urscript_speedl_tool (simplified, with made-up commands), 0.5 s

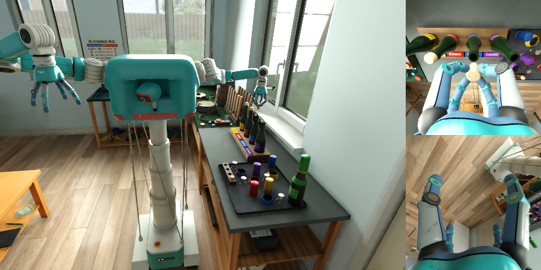R -510 245 744, 0 100 0, 99 0 14, 126, tips 0 -73 123, 72 0 123, 0 72 123, -72 0 123. L 381 455 1411, -1 100 1, 81 1 -59, 22, tips 0 19 121, 18 0 121, 0 -16 121, -17 0 121. Base. Camera 793, 1 44 90, 100 -2 0

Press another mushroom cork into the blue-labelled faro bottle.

right: speedl(in_tool([0.000, 0.000, 0.000, 0.00, 0.00, 0.00]), a=5)
right: rq_move(0)
right: set_thumb([0.000, 0.000, 0.000])
right: set_index([0.000, 0.000, 0.000])
right: set_middle([0.000, 0.000, 0.000])
right: set_ring([0.000, 0.000, 0.000])
left: speedl(in_tool([0.001, 0.000, 0.056, 0.00, 0.00, 0.00]), a=5)
left: rq_move(241)
left: set_thumb([0.000, 0.000, 0.000])
left: set_index([0.000, 0.000, 0.000])
left: set_middle([0.000, 0.000, 0.000])
left: set_ring([0.000, 0.000, 0.000])
set_base([0.000, 0.000, 0.000])
